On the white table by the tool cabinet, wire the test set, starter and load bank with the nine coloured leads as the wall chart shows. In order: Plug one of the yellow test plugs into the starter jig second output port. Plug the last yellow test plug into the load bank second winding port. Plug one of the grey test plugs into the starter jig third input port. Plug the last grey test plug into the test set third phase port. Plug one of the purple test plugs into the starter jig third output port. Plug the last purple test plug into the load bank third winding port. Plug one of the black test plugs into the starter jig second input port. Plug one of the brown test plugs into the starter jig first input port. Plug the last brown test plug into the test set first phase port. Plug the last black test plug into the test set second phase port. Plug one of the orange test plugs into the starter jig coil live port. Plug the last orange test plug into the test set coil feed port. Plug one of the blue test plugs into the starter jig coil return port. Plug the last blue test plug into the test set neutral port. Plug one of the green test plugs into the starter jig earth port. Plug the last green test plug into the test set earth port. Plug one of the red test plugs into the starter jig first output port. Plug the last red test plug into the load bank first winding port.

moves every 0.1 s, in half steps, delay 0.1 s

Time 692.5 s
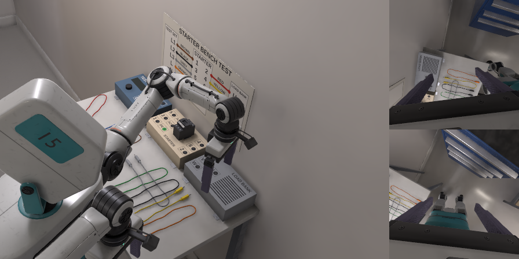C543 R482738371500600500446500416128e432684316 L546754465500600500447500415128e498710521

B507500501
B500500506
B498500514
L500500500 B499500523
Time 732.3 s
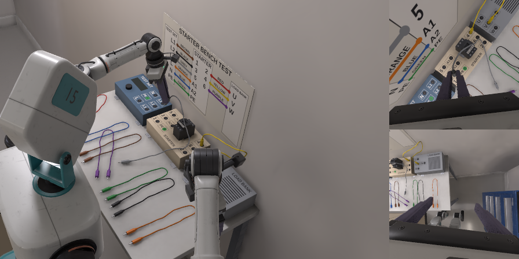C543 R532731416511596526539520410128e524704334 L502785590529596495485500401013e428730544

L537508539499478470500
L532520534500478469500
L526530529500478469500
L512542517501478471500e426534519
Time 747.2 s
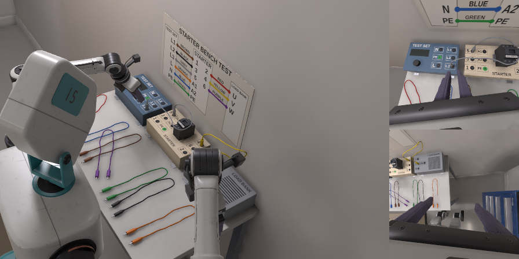C543 R532731416511596525539520410128e524704334 L474790594531588535575500434019e381737546

L494520432478478518500
L485528436476478517500
L481532439474478516500e530494504
L478534442472478515500
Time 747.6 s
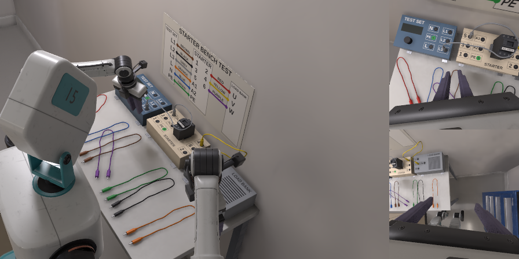C543 R532731416511596526539520410128e524704334 L472794580514596522585500447022e389736548

L473532442473478513500
L471534443473478513500
L472534444471478512500
L472534445472478511500
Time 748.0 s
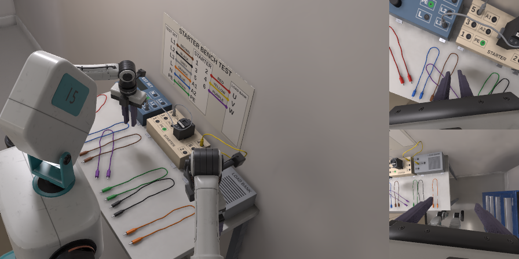C543 R532731416511596526539520410128e524704334 L465802566501600501594500465022e392737548

L469534446473478509500
L469534446471480508500
L472534445470480507500
L472534445470478505500
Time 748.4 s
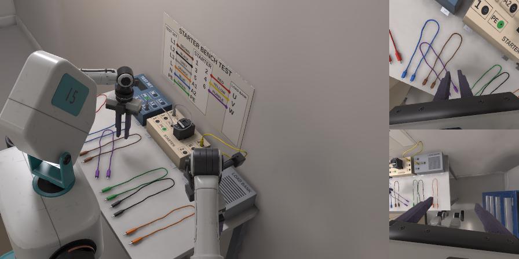C543 R532731416511596526539520410128e524704334 L460809555496598483598500478022e390739548

L469534446471478503500
L468534444470478503500
L471532447472480502500
L478526460477484502500
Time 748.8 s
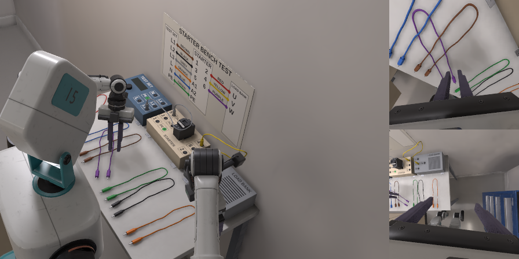C543 R532731417510596526539520410128e524704334 L453816543498592461600500495022e385741547

L483516471484488501500
L492508485491494500500
hold
L500500500500500500500
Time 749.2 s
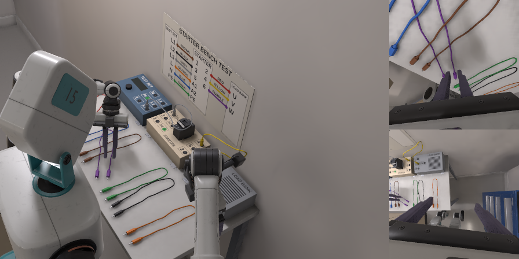C543 R532731416510596526539520410128e524704334 L450819538501588452600500502022e381743546

L500500500
L502500496498500499500
L501502476489500499500
L500504455478500500500
L500512446470500501500e516508504
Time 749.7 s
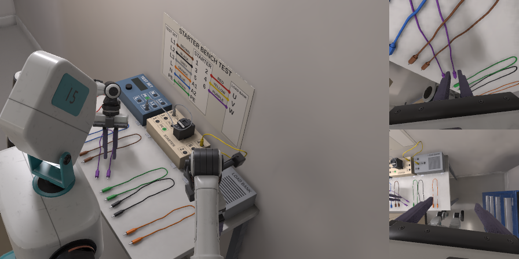C543 R532731416510596526539520410128e524704334 L450819536501586449600500502022e381743546

L500520451467500499500e522510505
L500528469468500497500
L500532487471498499500
L500524496482498500500
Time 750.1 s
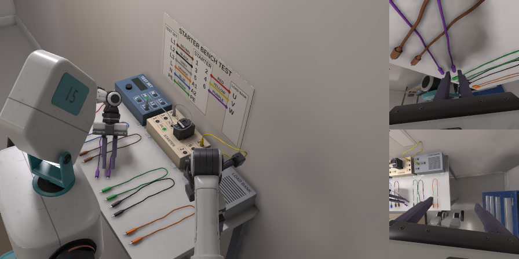C543 R532731416511596526539520410128e524704334 L450824526502572430600500502022e385746547

L499516497493500501500
L500508500
L500504500500500500500
hold
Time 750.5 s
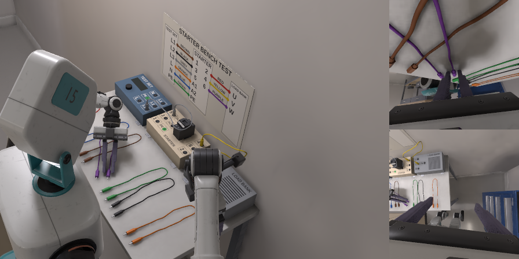C543 R532731416511596526539520410128e524704334 L450827526502565424600500503022e389749547

L500500500500500500478
hold
hold
hold
hold
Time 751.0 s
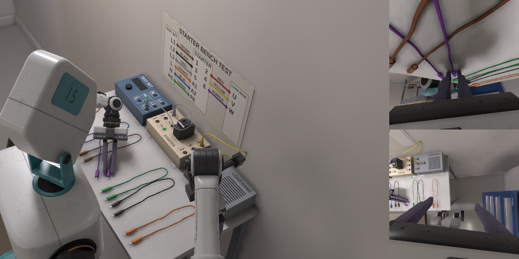C543 R532731416510596526539520410128e524704334 L450827526502565424600500503014e389749547

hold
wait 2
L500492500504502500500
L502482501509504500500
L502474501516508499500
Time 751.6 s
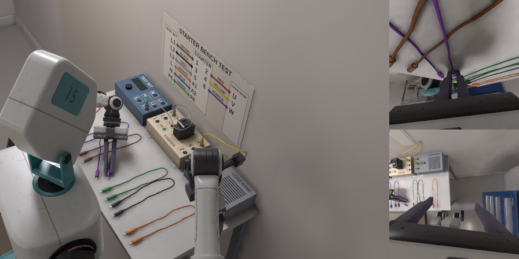C543 R532731417510596525539520410128e524704334 L450826526501567426600500502013e389748547

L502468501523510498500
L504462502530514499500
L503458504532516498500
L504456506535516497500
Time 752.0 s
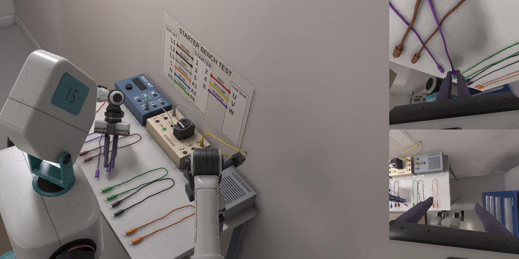C543 R532731417511596525539520410128e524704334 L451819526496580440600500493014e385744547

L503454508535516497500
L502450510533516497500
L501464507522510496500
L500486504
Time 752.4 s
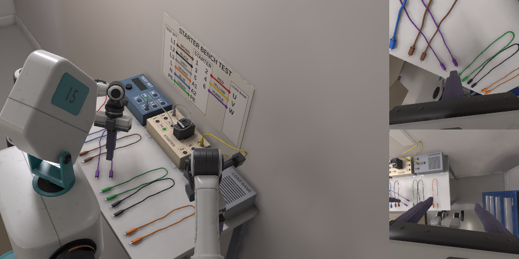C543 R532731416510596525539520410128e524704334 L452809528493593463598500481000e382740546

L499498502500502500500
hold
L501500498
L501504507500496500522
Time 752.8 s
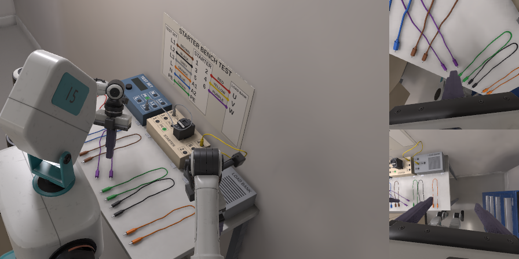C543 R532731417510596526539520410128e524704334 L451808528493593464598500480000e381739546

L501512521497492501500
L501518530493486501500
L502524528490482502500
L501526525490478502500
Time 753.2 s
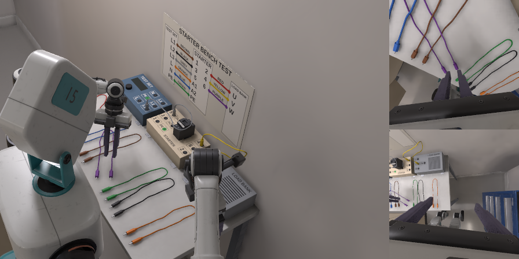C543 R532731417511596526539520410128e524704334 L452811533495592461599500488022e381740546

L501528521491476500500
L501530516491478500500
L500530513491482500500
L500524509494488499500
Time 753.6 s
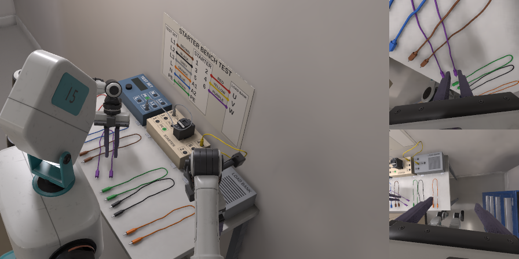C543 R532731416511596526539520410128e524704334 L452817537502589454600500504022e381741546

L502512505
hold
hold
hold
L502500474489500499500
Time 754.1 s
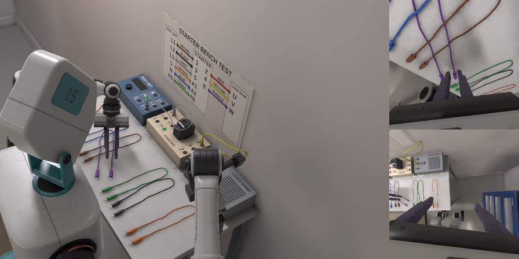C543 R532731416510596526539520410128e524704334 L452819538504588452600500508022e381742546

L503502450476500499500
L503512445470500498500
L504520453466500496500
L502528470468500497500
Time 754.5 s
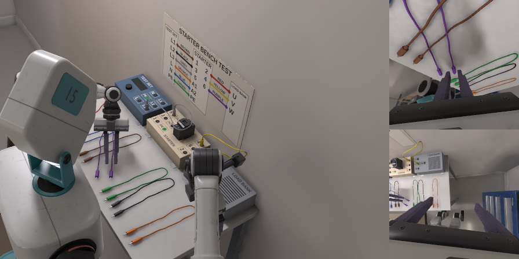C543 R532731416511596526539520410128e524704334 L453820530505580440600500508022e382744546

L501532485472500497500
L500526496483500498500
L499516497491500500500
L500508500
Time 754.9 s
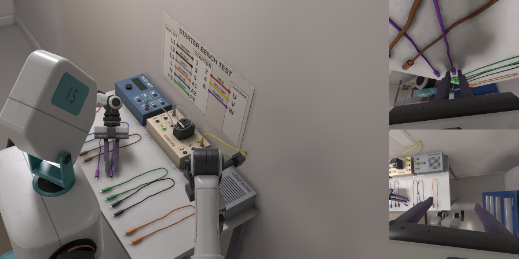C543 R532731417511596526539520410128e524704334 L453826525506566425600500508022e387749547

hold
hold
L500500500500500500478
hold
hold
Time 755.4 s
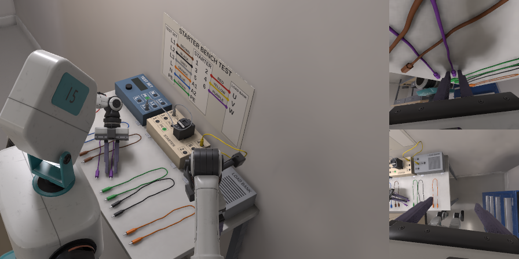C543 R532731417511596526539520410128e524704334 L453827525506565424600500508022e388750547

hold
hold
hold
L500492500506502501500
L500482500511504501500
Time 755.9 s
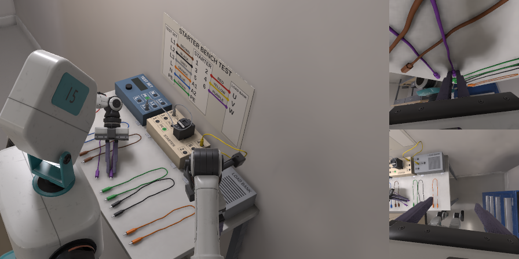C543 R532731417511596526539520410128e524704334 L453827525506565424600500508013e388750547

L502472501516508499500
L504468502522510500500
L505464503529514501500
L503458504531516500500
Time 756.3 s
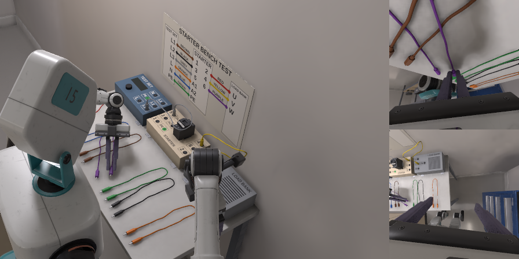C543 R532731417510596525539520410128e524704334 L453822525502574433600500503013e386746547

L502454505534518499500
L503452508535518497500
L502450510533516497500e493476501
L501446512533516497500e496476500
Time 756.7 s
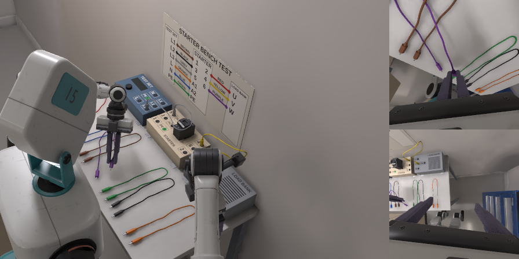C543 R532731417510596525539520410128e524704334 L454813527496589454599500490013e383742547

L501444516534516495500
L499442520532518494500
L496440525532518494500
L495438527533516492500
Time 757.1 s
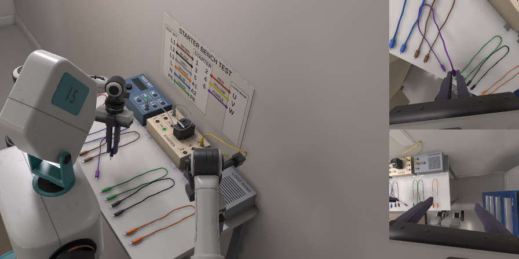C543 R532731417510596525539520410128e524704334 L454799531496598482597500476013e382736546

L495436531534516490500
L493434532532518489500
L491432536532518489500
L489430539531516487500
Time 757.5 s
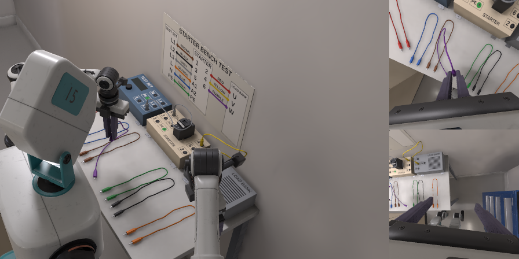C543 R532731416510596526539520410128e524704334 L453786537502600504594500465013e379735545

L486426540531516487500
L483424543532516485500
L481422546530516484500
L480418548530516484500
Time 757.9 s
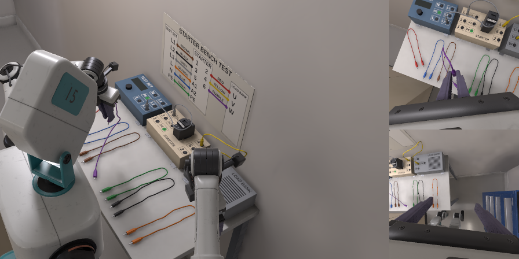C543 R532731417510596526539520410128e524704334 L450770546515595527589500454013e372734543

L480412544530516481500
L480406539530516481500
L479398532530516481500
L480390526529516479500
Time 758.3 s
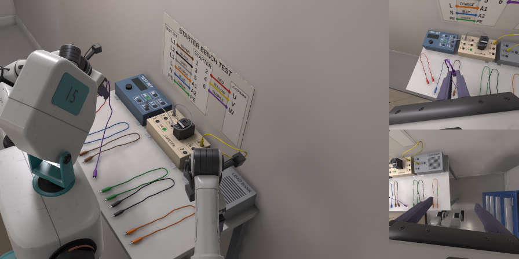C543 R532731417510596526539520410128e524704334 L446751555531584544582499443013e363735539

L480388517527518478500
L481386511527516478500
L481386506525516477500e495506497
L483386503526516475500e496504498
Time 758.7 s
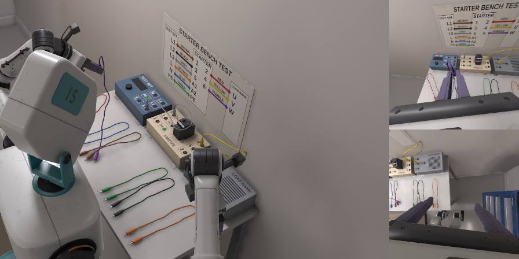C543 R532731417510596526539520410128e524704334 L441726559550567555574500433013e358736536

L484394501524516474500e493506496
L486406497524516474500e490512493
Re500502500 L486420497522516475500e487518491
L488434496519514476500e484518487
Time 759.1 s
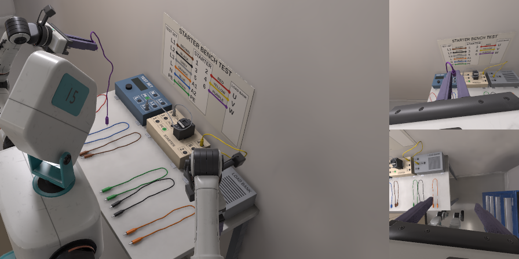C543 R532731416510596526539520410128e524704334 L438704559568546557565500424013e357738535

L493450496514510480500e484518487
L495466497510508485500e488516489
L498484499506506492500e494514495
Le496508498
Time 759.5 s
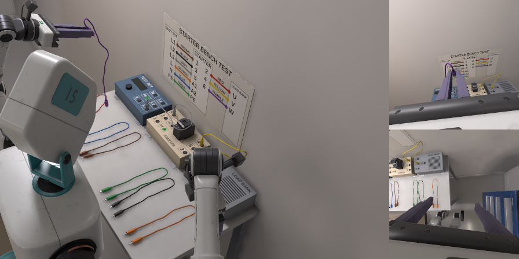C543 R532731417511596526539520410128e524704334 L436692559578528555558500418013e354741533

L500500500
hold
hold
hold
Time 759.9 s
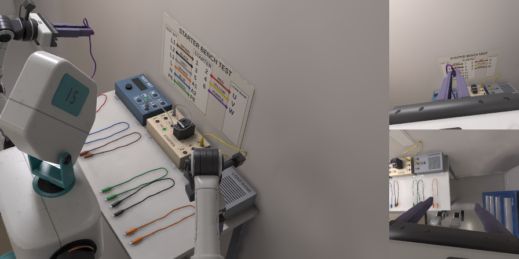C543 R532731416510596525539520410128e524704334 L435691558579527555557500418013e354742533

hold
hold
hold
hold
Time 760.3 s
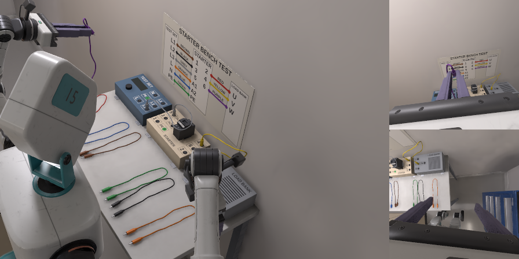C543 R532731417511596526539520410128e524704334 L435691558579527555557500418013e354742533

hold
hold
hold
hold
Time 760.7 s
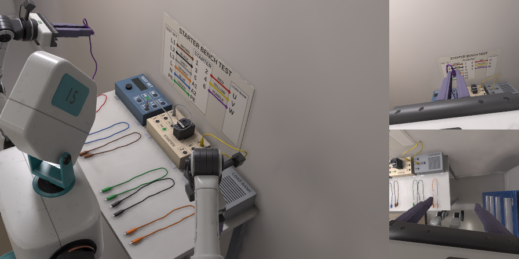C543 R532731417511596526539520410128e524704334 L435691558579527555557500418013e354742533

hold
hold
hold
hold
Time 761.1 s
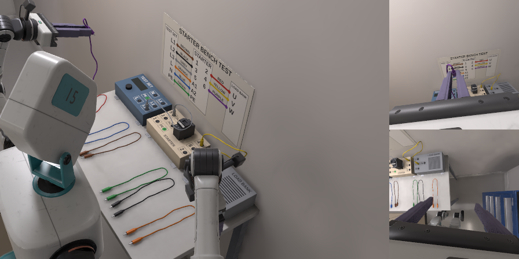C543 R532731417511596526539520410128e524704334 L435691559579527555557500418013e354742533

hold
hold
hold
hold
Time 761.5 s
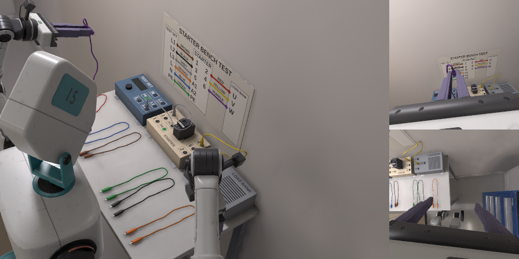C543 R532731417510596526539520410128e524704334 L435691559579527555557500418013e354742533

hold
hold
hold
hold
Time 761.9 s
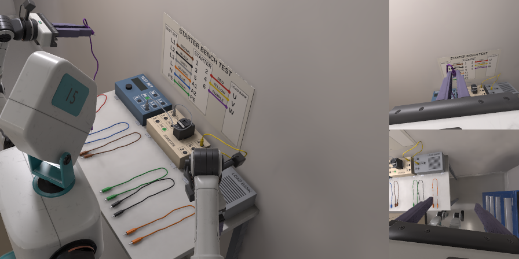C543 R532731417510596526539520410128e524704334 L435691558579527555557500418013e354742533

hold
hold
hold
hold
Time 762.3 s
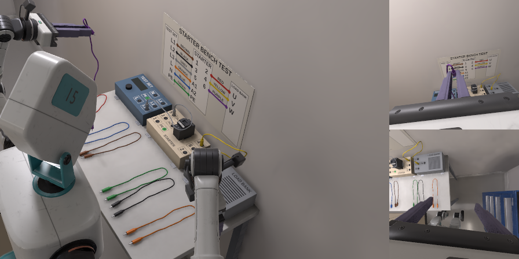C543 R532731417510596526539520410128e524704334 L435691558579527555557500418013e354742533

hold
hold
hold
hold
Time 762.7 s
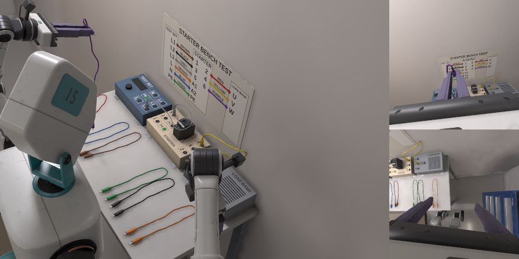C543 R532731417510596526539520410128e524704334 L435691558579527555557500418013e354742533

hold
hold
hold
hold
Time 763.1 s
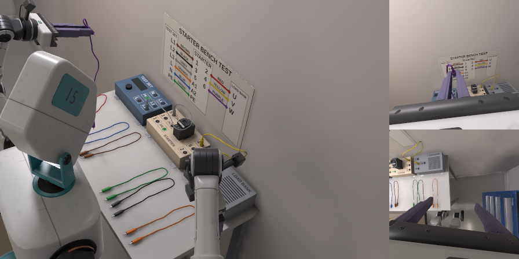C543 R532731417510596526539520410128e524704334 L435691558579527555557500418013e354742533

hold
hold
hold
hold
